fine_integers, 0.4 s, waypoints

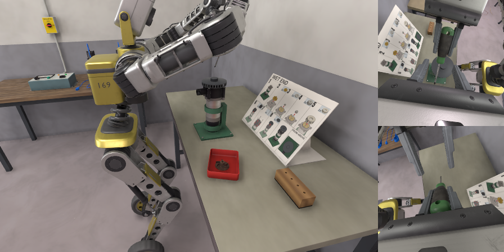R 424 42 419, -1 67 -74, 100 0 -1, 32. L 424 101 442, 0 -71 -71, -100 0 0, 58. Base. Camera 118 -868 565, 14 86 -49, 98 -17 -2
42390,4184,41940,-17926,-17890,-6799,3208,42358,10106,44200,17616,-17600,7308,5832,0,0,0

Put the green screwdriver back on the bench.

42411,4155,41966,-17927,-17879,-6804,2266,42341,6087,40201,17622,-17596,7305,5832,-3,2,0
